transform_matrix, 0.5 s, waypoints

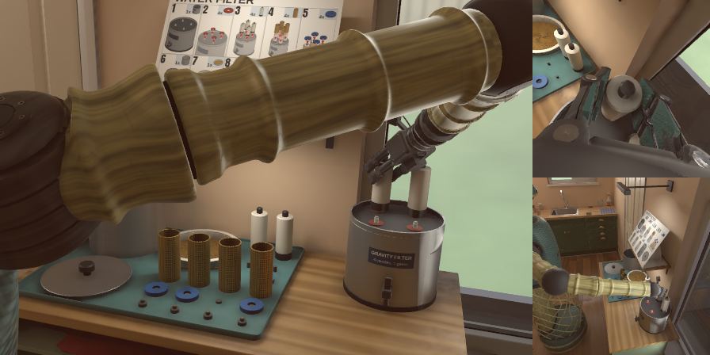R 958 -413 275, 52 54 -67, 72 -70 -1, 42. Base. Camera -293 -593 631, 89 33 -30, 36 -93 3
matrix: 0.468 0.716 0.517 0.958 0.474 -0.698 0.537 -0.413 0.746 -0.006 -0.666 0.275; gripper: 0.042
base: 0.000 0.000 0.000

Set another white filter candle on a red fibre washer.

matrix: 0.469 0.716 0.517 0.958 0.474 -0.698 0.537 -0.413 0.745 -0.007 -0.667 0.273; gripper: 0.030
